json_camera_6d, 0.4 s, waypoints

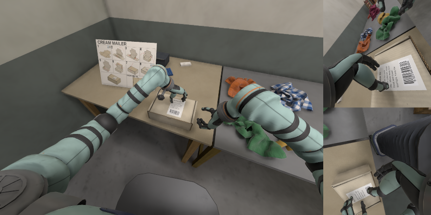R 172 31 453, -27 -29 92, -18 95 24, 35, tips 12 16 104, 17 63 106, 3 63 105. L 86 -37 584, 4 57 82, -98 17 -6, 48, tips 12 -9 105, 18 -70 106, 3 -69 105. Base. Head 10 44. Camera 551, -3 -60 -80
{"right": {"position": [0.172, 0.031, 0.453], "rotation": [0.945, 0.098, 0.311, -0.179, 0.953, 0.244], "gripper": 0.035, "thumb": [0.012, 0.016, 0.104], "index": [0.017, 0.063, 0.106], "middle": [0.003, 0.063, 0.105]}, "left": {"position": [0.086, -0.037, 0.584], "rotation": [0.177, 0.806, -0.566, -0.983, 0.170, -0.064], "gripper": 0.048, "thumb": [0.012, -0.009, 0.105], "index": [0.018, -0.070, 0.106], "middle": [0.003, -0.069, 0.105]}, "base": [0.000, 0.000, 0.000], "head": [0.174, 0.767]}

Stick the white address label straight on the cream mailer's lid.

{"right": {"position": [0.172, 0.032, 0.453], "rotation": [0.945, 0.098, 0.312, -0.180, 0.953, 0.244], "gripper": 0.034, "thumb": [0.012, 0.016, 0.104], "index": [0.017, 0.063, 0.106], "middle": [0.003, 0.063, 0.105]}, "left": {"position": [0.090, -0.029, 0.604], "rotation": [0.177, 0.808, -0.562, -0.983, 0.172, -0.063], "gripper": 0.048, "thumb": [0.013, -0.010, 0.104], "index": [0.018, -0.069, 0.106], "middle": [0.003, -0.070, 0.105]}, "base": [0.000, 0.000, 0.000], "head": [0.174, 0.767]}
